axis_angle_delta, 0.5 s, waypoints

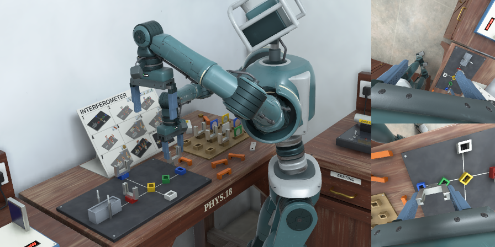R 401 -83 982, -1 -1 -100, 58 81 -1, 65. L 360 378 1329, 0 1 -100, 89 -46 0, 110. Base. Camera 90 1652 1824, 14 -91 -38, -99 -12 -7

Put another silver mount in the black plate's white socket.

right position: 0.0 12.0 -2.1; rotation: 0.80 -0.58 0.16 0.4; gripper: 5.5
left position: 0.0 0.0 0.0; rotation: -1.00 -0.08 0.06 0.1
base: 0.0 0.0 0.0
